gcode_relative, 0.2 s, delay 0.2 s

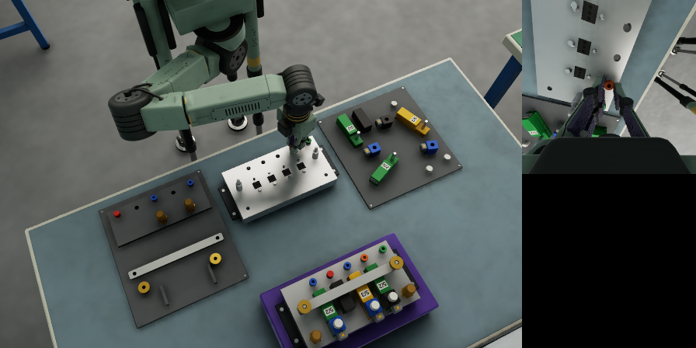R 537 69 63, 0 0 -100, -96 -29 0, 14. Base. Camera 1079 -246 1149, -41 17 -90, 41 91 -2

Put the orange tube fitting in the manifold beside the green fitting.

G91 G1 X-0.1 Y0.0 Z-6.2 A0.0 B0.0 C0.0 S0.1
